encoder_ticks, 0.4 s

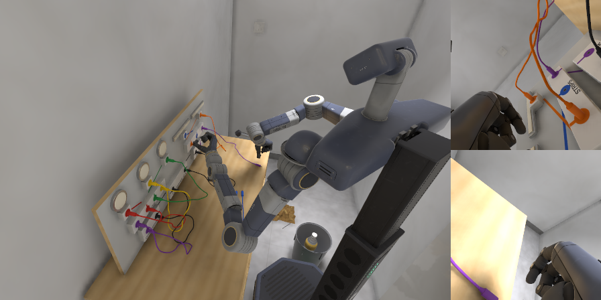R joints -2 81 -105 66 65 -102 129, 505 -48 82, -12 -7 -99, 49 -87 0, 12, tips 17 28 107, 18 66 108, 6 43 74, -10 40 66, -21 39 59. L joints 75 37 -88 92 22 6 -81, 629 267 233, 92 35 19, -36 93 0, 11, tips 17 -28 107, 17 -65 108, 6 -43 75, -10 -40 66, -21 -39 59. Torso joints 638. Base. Camera -244 697 878, 67 -45 -59, -55 -84 2
2024,2975,850,2800,2786,883,3515,12,17,28,107,18,66,108,6,43,74,-10,40,66,-21,39,59,2897,2469,1048,3100,2296,2112,1123,11,17,-28,107,17,-65,108,6,-43,75,-10,-40,66,-21,-39,59,638,0,0,2048

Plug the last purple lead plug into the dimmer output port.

2010,2939,841,2757,2776,901,3532,12,17,28,106,18,66,108,6,43,74,-10,40,66,-21,39,59,2898,2468,1046,3098,2296,2114,1123,11,18,-29,107,18,-65,108,6,-43,74,-10,-41,65,-21,-39,59,639,0,0,2048
